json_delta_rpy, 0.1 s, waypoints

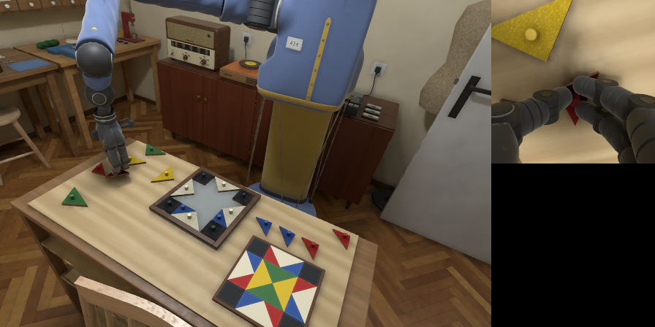R 742 -466 49, 0 0 -100, 40 91 0, 1, tips 0 -13 177, 15 9 177, -15 13 179. Base. Camera 1279 177 663, -76 -25 -60, -38 92 9

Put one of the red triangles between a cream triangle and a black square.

{"arm": {"position": {"x": -2.7, "y": 9.5, "z": 21.2}, "rotation": {"roll": 0.0, "pitch": 0.0, "yaw": -0.3}, "grip": 0.00, "thumb": {"thumb_x": 0.0, "thumb_y": 3.8, "thumb_z": -1.6}, "index": {"index_x": 0.0, "index_y": -0.8, "index_z": 0.9}, "middle": {"middle_x": 0.0, "middle_y": -5.1, "middle_z": -2.2}}, "base": {"forward": 0.1, "left": 0.8, "turn_left": 0.0}}
